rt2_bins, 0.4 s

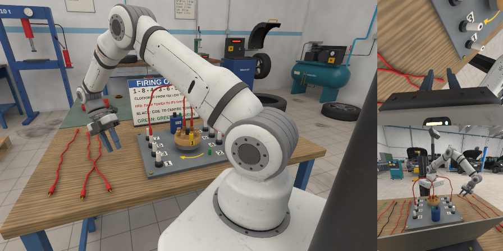R 599 3 91, -50 0 -87, -79 -41 45, 32. Base. Camera -31 344 475, 56 -72 -40, -79 -61 0

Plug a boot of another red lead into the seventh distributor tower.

0 115 150 118 172 137 164 180 128 128 128
